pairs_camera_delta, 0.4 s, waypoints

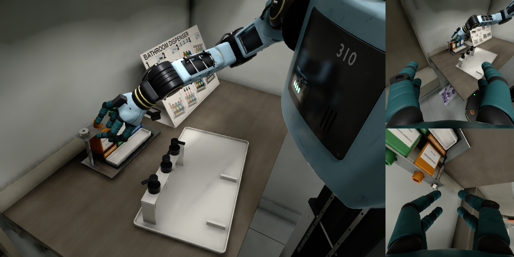R -232 2 698, -76 53 38, 30 80 -52, 30, tips 19 -23 131, 19 23 131, -19 23 131, -19 -23 131. L -6 186 198, -45 -25 86, 89 -18 42, 112, tips 19 66 131, 19 -66 131, -19 -66 131, -19 66 131. Base. Camera 1506, 5 -78 -63

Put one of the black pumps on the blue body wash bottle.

R: position x=+96 y=+37 z=-21 rotation rx=+18.5 ry=-14.0 rz=-24.0 grip=+1 thumb thumb_x=+0 thumb_y=+0 thumb_z=+1 index index_x=+0 index_y=+0 index_z=+1 middle middle_x=+0 middle_y=+0 middle_z=+0 ring ring_x=+0 ring_y=+0 ring_z=+0 | L: position x=+0 y=+0 z=+0 rotation rx=+0.0 ry=+0.0 rz=-0.1 | base forward=+0 left=+0 turn_left=+0.0
